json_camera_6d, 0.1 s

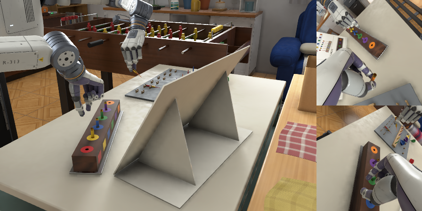R -212 10 874, 0 92 39, 30 -37 88, 10, tips 15 29 124, 15 64 125, 6 43 74, -10 40 66, -22 39 60. L -99 -143 1131, 9 93 37, 35 -37 86, 0, tips 12 -35 124, 16 -53 126, 7 -44 68, -9 -41 60, -21 -40 55. Base. Camera 448, 0 -92 -40
{"right": {"position": [-0.212, 0.010, 0.874], "rotation": [-0.954, -0.117, 0.277, 0.300, -0.375, 0.877], "gripper": 0.010, "thumb": [0.015, 0.029, 0.124], "index": [0.015, 0.064, 0.125], "middle": [0.006, 0.043, 0.074], "ring": [-0.010, 0.040, 0.066], "little": [-0.022, 0.039, 0.060]}, "left": {"position": [-0.099, -0.143, 1.131], "rotation": [-0.931, -0.053, 0.361, 0.354, -0.373, 0.858], "gripper": 0.000, "thumb": [0.012, -0.035, 0.124], "index": [0.016, -0.053, 0.126], "middle": [0.007, -0.044, 0.068], "ring": [-0.009, -0.041, 0.060], "little": [-0.021, -0.040, 0.055]}, "base": [0.000, 0.000, 0.000]}

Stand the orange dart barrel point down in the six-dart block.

{"right": {"position": [-0.212, 0.010, 0.874], "rotation": [-0.954, -0.117, 0.277, 0.301, -0.375, 0.877], "gripper": 0.009, "thumb": [0.015, 0.029, 0.124], "index": [0.015, 0.064, 0.125], "middle": [0.006, 0.043, 0.074], "ring": [-0.010, 0.041, 0.066], "little": [-0.021, 0.039, 0.060]}, "left": {"position": [-0.111, -0.132, 1.106], "rotation": [-0.942, -0.189, 0.276, 0.330, -0.380, 0.864], "gripper": 0.000, "thumb": [0.014, -0.041, 0.123], "index": [0.017, -0.047, 0.124], "middle": [0.007, -0.044, 0.069], "ring": [-0.010, -0.041, 0.060], "little": [-0.021, -0.040, 0.055]}, "base": [0.000, 0.000, 0.000]}
